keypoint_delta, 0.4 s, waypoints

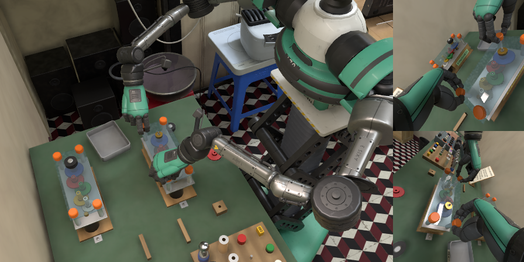R -167 942 796, -1 100 0, 13 0 -99, 15, tips 16 33 124, 23 62 125, 5 63 124, -10 41 57, -22 41 51. L -82 943 609, 0 100 1, 100 0 0, 14, tips 14 -33 124, 24 -62 125, 6 -63 125, -10 -42 56, -22 -42 51. Base. Camera 1085, 0 77 63, 100 0 0

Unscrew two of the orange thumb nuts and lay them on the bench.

R497501500489499477513499523t501520493i498488496m500490496r499502498l501499500 L498500502479499514522500483t503484495i498508498m500509496r500499499l501501501 B500500500
